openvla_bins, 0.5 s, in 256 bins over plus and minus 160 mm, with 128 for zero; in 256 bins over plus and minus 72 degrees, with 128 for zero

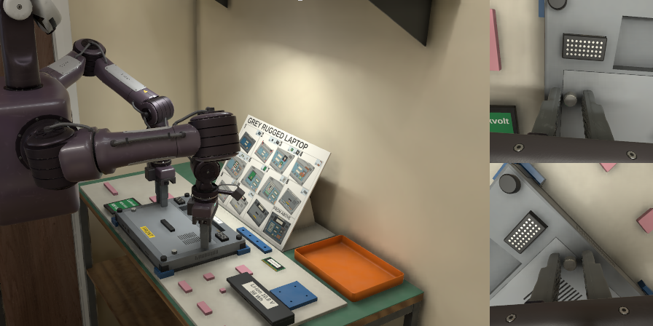R -102 203 1479, -1 93 36, -13 36 -93, 23. L -250 114 1703, -2 93 36, 51 32 -80, 23. Base. Camera 1564, 1 -93 -36

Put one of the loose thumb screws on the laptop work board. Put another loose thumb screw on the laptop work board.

128 128 128 126 224 165 52 128 128 128 126 224 165 53 128 128 128
